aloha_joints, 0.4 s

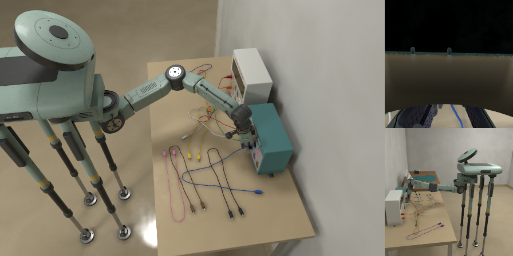R joints -29 103 94 82 -92 -80 -55, 854 -129 60, 24 0 -97, 1 -100 0, 12. Torso joints 607. Base. Camera 476 -896 1175, 9 63 -77, 99 -14 0
[-0.498, 1.801, 1.645, 1.435, -1.614, -1.389, -0.959, 0.10, 0.607, 0.000, 0.000, 0.000]

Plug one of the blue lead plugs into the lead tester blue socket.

[-0.499, 1.802, 1.644, 1.438, -1.615, -1.390, -0.960, 0.22, 0.607, 0.000, 0.000, 0.000]
